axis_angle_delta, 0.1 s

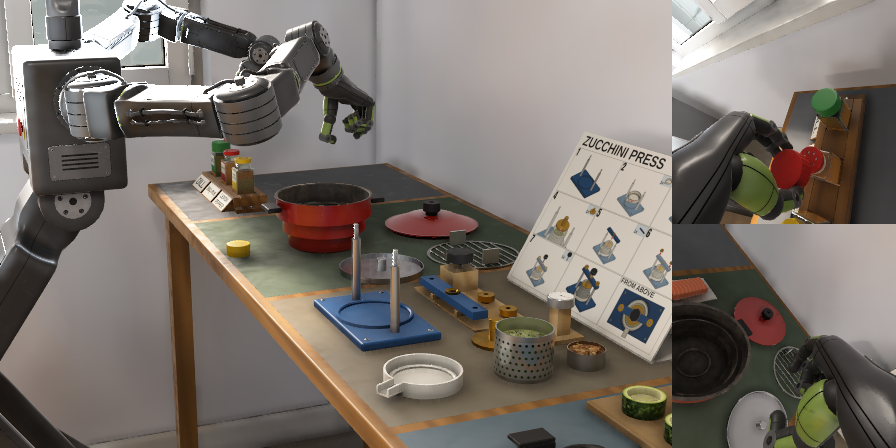R 498 -193 235, 0 1 -100, 92 38 0, 30, tips 16 16 107, 16 78 107, 6 43 75, -10 40 66, -21 39 59. L 438 392 160, 1 -1 -100, 68 -73 1, 39, tips 15 -19 124, 24 -73 125, 6 -73 125, -10 -42 56, -22 -42 51. Base. Camera -197 -1999 611, 34 90 -27, 94 -35 -1

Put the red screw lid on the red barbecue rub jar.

right position: 0.0 0.0 0.0; rotation: 0.97 0.23 0.01 0.1; gripper: 3.0; thumb: 0.0 -0.1 0.0; index: 0.0 0.0 0.0; middle: 0.0 0.0 0.0; ring: 0.0 0.0 -0.1; little: -0.1 0.0 -0.1
left position: 0.5 2.4 -0.9; rotation: 0.06 -0.01 1.00 7.0; gripper: 2.4; thumb: 0.1 -1.7 -0.4; index: -0.1 0.9 -0.2; middle: 0.0 0.8 -0.2; ring: 0.0 0.0 0.0; little: 0.1 0.1 0.1
base: 0.0 0.0 0.0
